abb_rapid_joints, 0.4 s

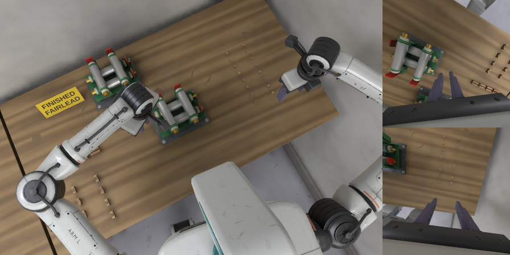R joints 116 67 -105 107 -77 96 -149, 419 -341 179, 0 0 -100, 15 -99 0, 60. L joints 100 28 -94 94 94 -94 -72, 480 126 134, 3 10 -99, -67 74 5, 20. Torso joints 371. Base. Camera 187 57 1128, 23 -7 -97, -32 -95 -1
T_ROB_R: MoveAbsJ [116.5,66.5,-105.2,107.4,-77.4,95.7,-148.8], vmax, fine, tool0;
T_ROB_R: g_MoveTo 60.1;
T_ROB_L: MoveAbsJ [99.5,27.6,-94.4,93.8,94.4,-93.7,-72.4], vmax, fine, tool0;
T_ROB_L: g_MoveTo 19.7;
Set_torso [370.9];
Set_base [0.0,0.0,0.0];

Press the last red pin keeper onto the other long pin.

T_ROB_R: MoveAbsJ [116.6,66.5,-105.2,107.4,-77.4,95.8,-148.7], vmax, fine, tool0;
T_ROB_L: MoveAbsJ [100.5,41.3,-97.7,100.5,91.5,-94.4,-63.3], vmax, fine, tool0;
